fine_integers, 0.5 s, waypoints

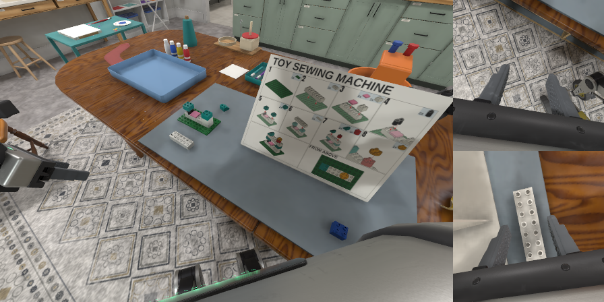R 397 -598 56, 37 34 -86, 68 -73 0, 54. L 385 276 162, 35 -25 -90, -58 -82 0, 54. Base. Head -14 52. Camera 113 -18 484, 60 -15 -79, -24 -97 0
39743,-59756,5634,-26651,-10451,-7210,5389,38519,27590,16186,28045,-8887,6280,5385,0,0,0,-2411,9083

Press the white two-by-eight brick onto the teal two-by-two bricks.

39738,-59732,2764,-26670,-10459,-7199,1389,38519,27596,16192,28047,-8885,6280,5386,2,0,2,-2412,9079
